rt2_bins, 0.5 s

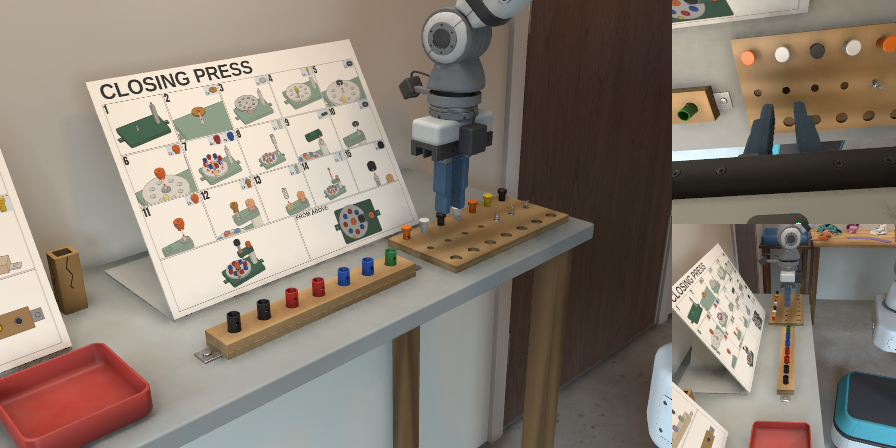R 496 211 65, 0 1 -100, 22 -98 -1, 19. Camera -276 777 424, 83 -42 -38, -46 -89 -3

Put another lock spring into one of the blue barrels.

0 147 54 119 128 128 128 211
